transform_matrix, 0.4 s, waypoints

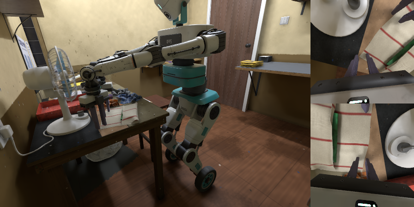R 551 -131 772, 0 0 -100, 92 -39 0, 25. L 620 41 771, 0 0 -100, -90 -43 0, 30. Base. Camera 714 744 1134, -47 -79 -38, -84 53 -6
right matrix: 0.387 0.922 -0.002 0.551 0.922 -0.387 -0.002 -0.131 -0.003 -0.001 -1.000 0.772; gripper: 0.025
left matrix: 0.434 -0.901 -0.002 0.620 -0.901 -0.434 -0.002 0.041 0.001 0.002 -1.000 0.771; gripper: 0.030
base: 0.000 0.000 0.000

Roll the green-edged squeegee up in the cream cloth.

right matrix: 0.385 0.923 -0.002 0.551 0.923 -0.385 -0.002 -0.130 -0.003 -0.002 -1.000 0.773
left matrix: 0.434 -0.901 -0.004 0.621 -0.901 -0.434 -0.001 0.041 -0.001 0.004 -1.000 0.772
base: -0.001 0.000 0.000
